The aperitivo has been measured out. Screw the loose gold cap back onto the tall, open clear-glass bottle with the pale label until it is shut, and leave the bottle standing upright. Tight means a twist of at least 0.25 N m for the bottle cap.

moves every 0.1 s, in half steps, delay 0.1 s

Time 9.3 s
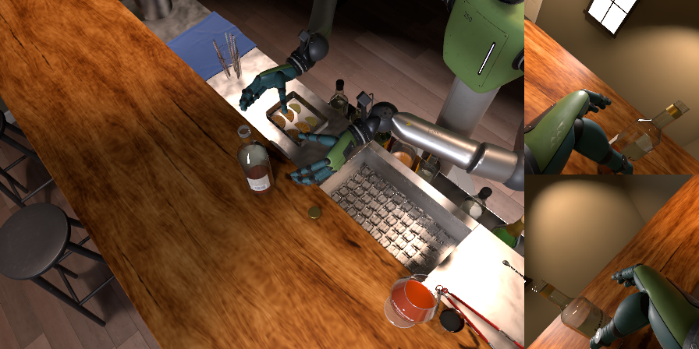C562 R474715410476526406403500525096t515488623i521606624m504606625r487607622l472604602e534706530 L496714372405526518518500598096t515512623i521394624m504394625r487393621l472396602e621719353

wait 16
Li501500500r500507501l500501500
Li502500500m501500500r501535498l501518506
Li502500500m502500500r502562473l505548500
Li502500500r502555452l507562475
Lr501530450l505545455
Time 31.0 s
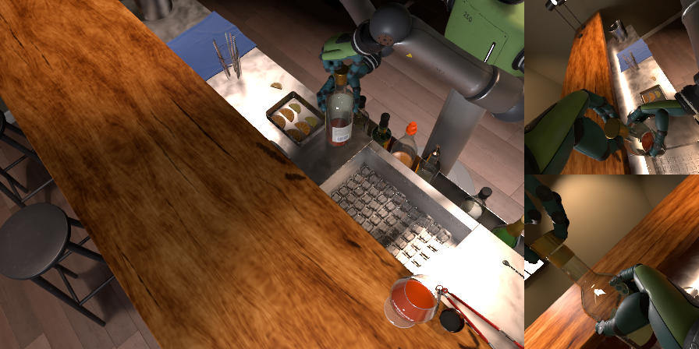C562 R525721409486526404401500514067t514509626i520591627m503590625r487590622l472593608e535705533 L525685412500600500572500431027t515474624i524432625m506432625r490458556l478458551e608684378

L501502503500542500500t500498500i500501500m501501500r500501500
Lt500501500i500499500m501499500r500501500
L502502501t500502500i499498500m500498500
Lt500501500i499498500m500498500
Lt500502500i500497500m500497500
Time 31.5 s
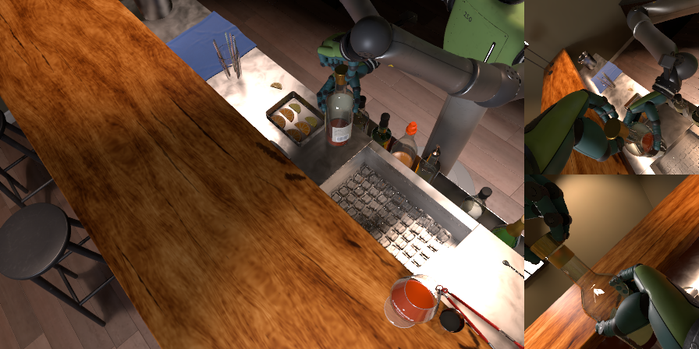C562 R525721409486526404401500514067t514509626i520591627m503590625r487590622l472593608e534705533 L525685412499600500544501410031t516476624i524431625m506430625r490459556l478458551e602684387

Lt500506500i500495500m500495500r500500503l500501501
Li500496500m500497500r500501503l501502505
Lt500503500m500498500r500501507l500501504
Ll500501503
L500498500500484500500t500502500i500497500m500497500r500501504l501502503
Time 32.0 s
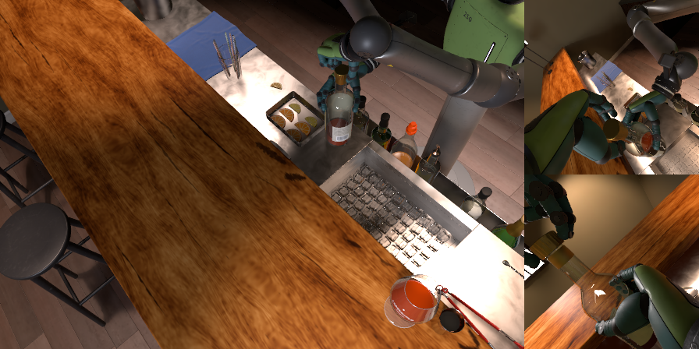C562 R525721409487526404401500514067t514509626i520591627m503590625r487590622l472593608e535705533 L525686412500600500544500410041t515482624i524426625m506426625r490460560l478460554e602684387

L500498500500450500500r500500502l501502503
L501500498500422500500i500497500m500497500r500500502
L502498501499408502500r500500502e559480447
L501498503499404502500r500500502l500499501e556464469
Rt502537494i501486501m500487500r500495500 L499498502501400503500e545456492
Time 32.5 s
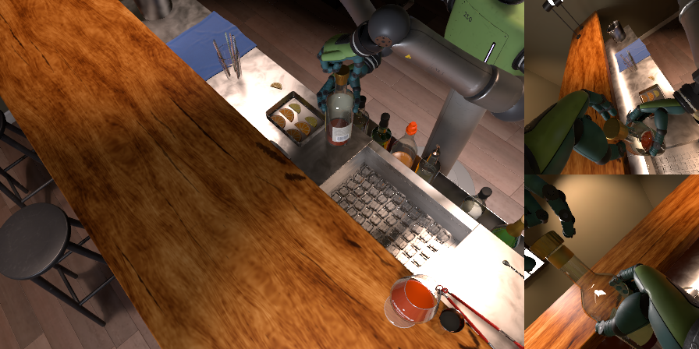C562 R525721409487526404401500514067t514509626i520591627m503590625r487590622l472593608e535705533 L525685412501600499582499443046t515484624i524423625m506422625r490460565l479462558e611682376

L499500502501400503500l500499501e531452515
L500498500499400502500l500500501e518448534
L499498502499402502500e502450554
L499498502499402502500e491456569
L500498500500400500500e475464582
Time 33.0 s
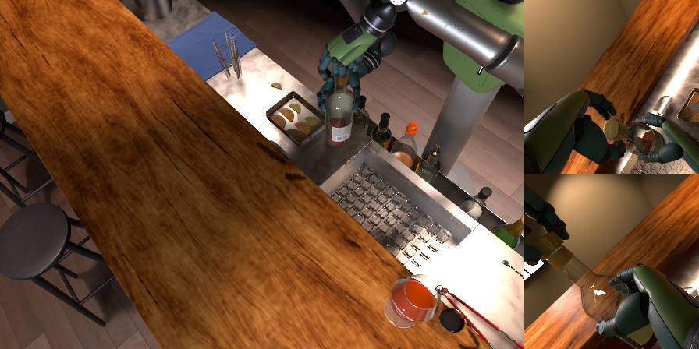C562 R525721409487526404401500514067t513509626i520591627m503590626r487590622l472593608e535705533 L525686412500600500595500532047t515484624i524422625m506422625r490460566l478461559e618670381

L500498500500400500500e464476591
L499498502500410500500e458490589
L499500502500444500500
L501500503498480499500
Rt504537494m501486499r501493500
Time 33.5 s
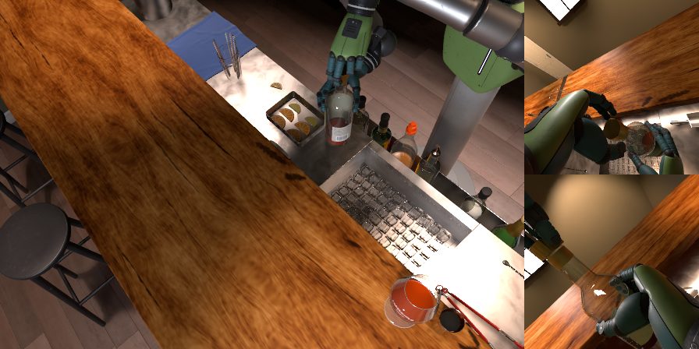C562 R525721410486526404401500514067t513509626i520591627m503590626r487590622l472593608e535705533 L524685412499600500544500590047t515484624i524422625m506422625r490460566l478461559e611664401

hold
hold
hold
Lt500496500i500501500m500502500
L500498500t501485498i499507500m500507499r500499498l501499498
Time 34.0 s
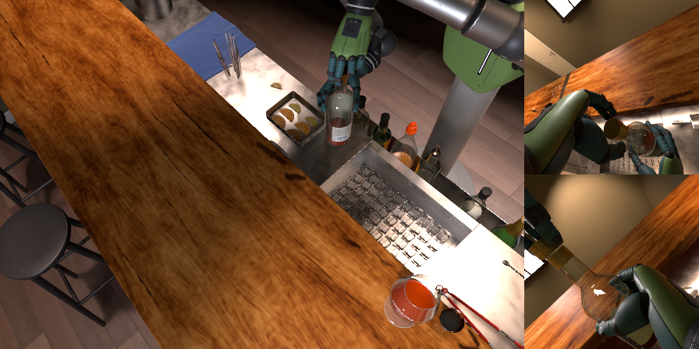C562 R525721409487526404401500514067t514509626i521591627m503590626r487590622l472593608e535705533 L525685412500600500543501590047t515484624i524422625m506422625r490460566l478461559e610664402

Lt500496500i500504500m500504500r500499500l501500500
Lt499494500i500508500m500508500
Lt500498500i500502500m500502500r500500501l500500501
Lt501479495i499510498m500509497r500500498l500500499
Lt504465487i498516496m499515494r500500497l500500497
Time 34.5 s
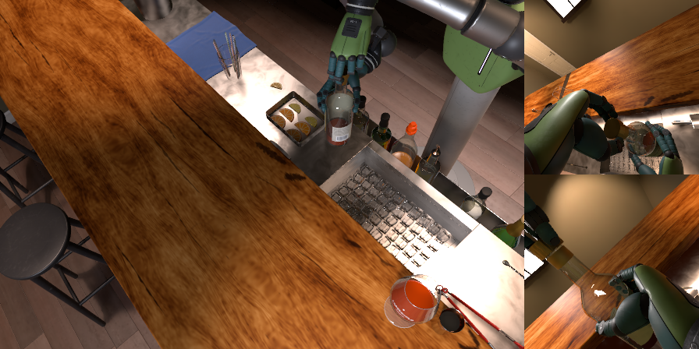C562 R525721409487526404401500514067t514509626i521591627m503590626r487590622l472593608e535705533 L524685412500600500543500590031t515476624i523430625m506429625r490459566l479461559e610664402

Rt504537494r500494500 L502500501500506500500t503466486i498517495m499517493
L501500498500540500500t503469488m499518494r500500497l501500497
L501500498501576498500t503473491i499515496m500516495r500500497
L501502498503594499500t502471489i499517495m500517494l501499498e539516412
L500502500502598501500t502467486i498518494m500518493r500500497l500500498e531526418
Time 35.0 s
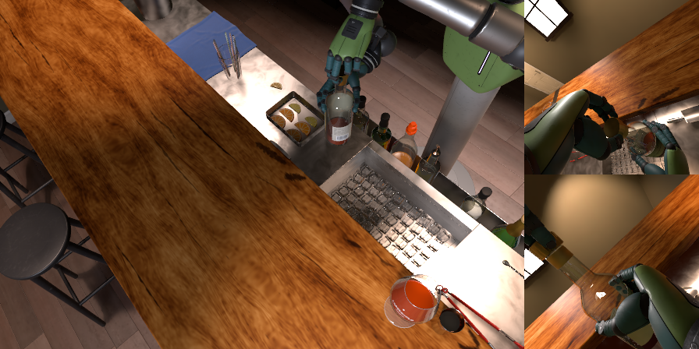C562 R525721409487526404401500514067t514509626i521591627m503590626r487590622l472593608e535705533 L525685412500600499566500575026t517472624i523431625m505430625r490459562l479461555e614665394

L501502503500598500500t502462482i497520493m500519492l500500498e520538426
L500502500500596500500t502461481m500520491r500499497l500500498e504546440
L500502500503596499500r500499497l500499498e491550452
Rr500496500 L500502500503598499500i498521493e479552469
L500504500500598500500e466548488
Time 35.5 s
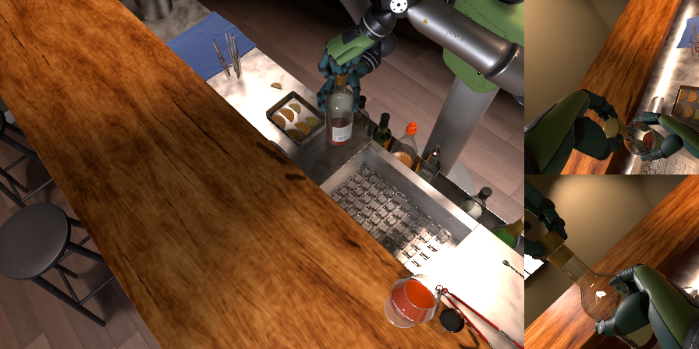C562 R525721409486526404401501514067t515509626i520591627m503590626r487590622l472593608e535705533 L525685412501600500600499495026t517472624i523432625m505431625r490459558l479460552e617675377

L498504499500594500500t500467486i499518495m501517494r499499499l500499499e457540508
L499504502503574499500t497467486m501515494
L499504502503554499500t493468486
L501502503500530500500t490469487i498518494m500513495r500499499l500499500
hold
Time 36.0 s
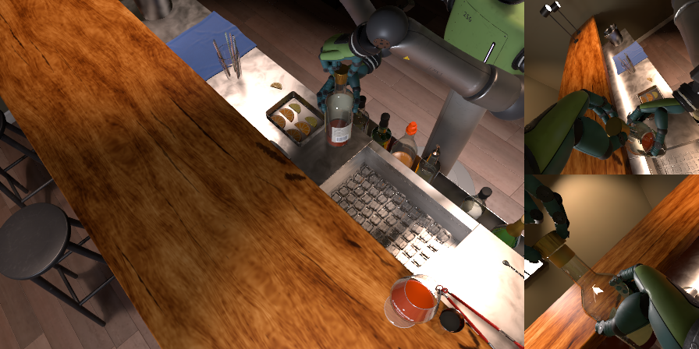C562 R525721409486526404401500515067t514509626i520591627m503590626r487590622l472593608e534705532 L524685411500600500571500430025t524472624i524431625m506433624r490458556l478459551e608683379

Lt488470488m500512496
Lt488468487
Lt495476491i499514496m501509496
Lt496491498i500505499m501503499
Lt500501500i500499500m500499500
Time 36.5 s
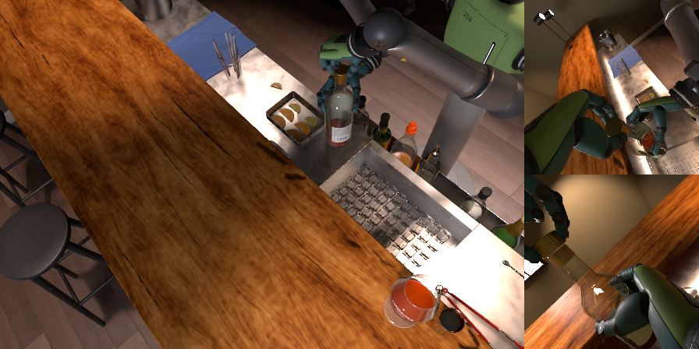C562 R525721409485526404401500515067t515509626i520591627m503590626r487590622l472593608e534705532 L524685411499600500569500427025t524472624i523431625m505433624r490457556l478458551e607683379

Lt499501500i500499500
Rt503537494r501494500 Lt498502500i500498500m500498500
Lt498502500i500498500m500497500
Lt497507500i500494500m500494500r500501501l500501501
Lt493511500i500493500m501491500r500501502
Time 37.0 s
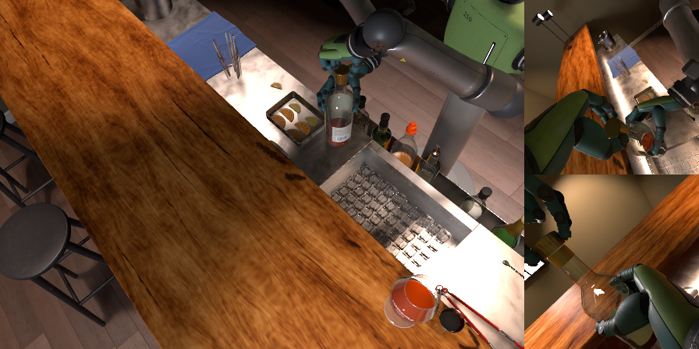C562 R525721409486526404401500514067t514509626i520591627m503590626r487590622l472593608e535705533 L525685412500600500568500427031t525475624i523428625m505431624r490457556l478458551e607684379

Lt492509500i500495500m501494500r500502506l501502505
Lt493504501i501499500m501497501r500501504l501501503
Lt496502501i501498500m501497501r500503504l501501506
L502490501t498507500i500493500m501492500r500502503
L503478499t499511500i500489500m500488500r500501503l500501504
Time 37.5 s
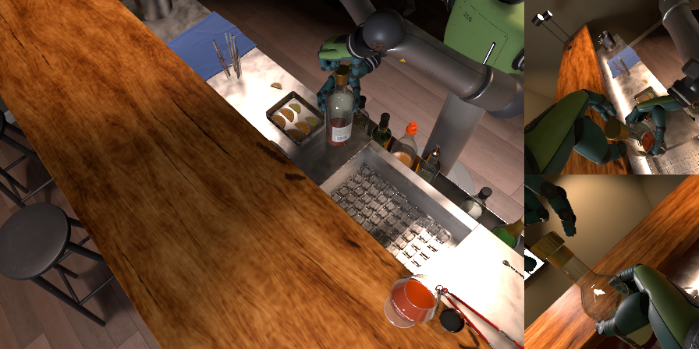C562 R525721409487526404401500514067t514509626i521591627m503590626r487590622l472593608e535705533 L525686412500600500568500426048t516485624i524422625m506423625r490460561l479460555e607684379

L507464498l500500502
L514452496t500505500i500495500r500499501l500500501
R498492499 L528444493r500499501
R493486495 L542444489r500499501
R483480488 L555452483r500499502
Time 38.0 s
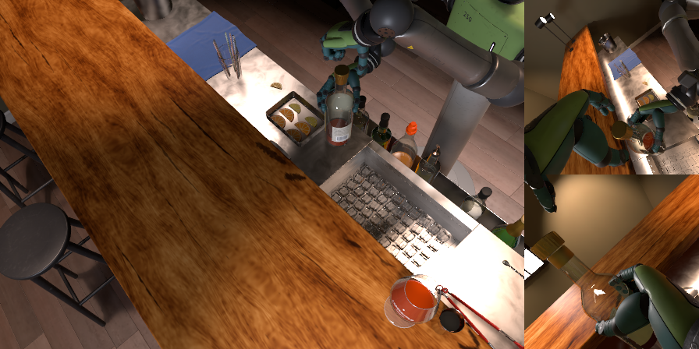C562 R525721409487526404401500514067t514509626i521591627m503590626r487590622l472593608e535705533 L528675411500600500568500426069t515495624i524411625m506411625r490460565l478461559e607678384

R471480481500502500500 L564464480r500500501e544484467
R450480472500504500500 L571474478e551490452
R439482464500506500500 L571482480e550500450
R432484459499506502500 L562490481e543504456
R432488459499506502500 L548496485
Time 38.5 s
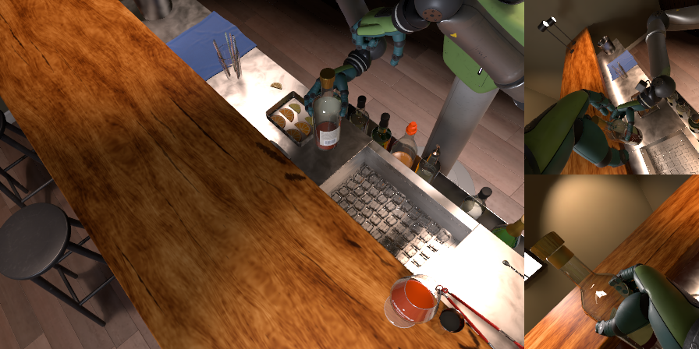C562 R514716403484526405401500517067t514509626i521591627m503590626r487590622l472593608e535703528 L545666406499600499568500426069t515496624i524411625m506411625r490460566l478461559e619675374

R429492460500506500500 L535498491
R430496458e503502455 L523498495
R432498459500504500500e506502451 L511500498
R429498460500506500500e508506448
R430500458500506500500e509510444 L500500500
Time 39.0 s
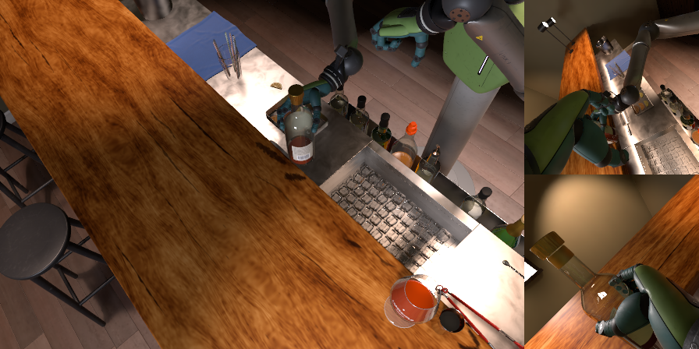C562 R495715391480526405402500520067t514509626i521591627m503590626r487590622l472593608e535704516 L553666403500600499568500426069t515496624i524411625m506411625r490460566l478461559e625676369

R432502459e510510440
R430504458500504500500e514514435
R432506459500506500500e519516428
R432512459500506500500e526522420
R434516460500506500500e533526412
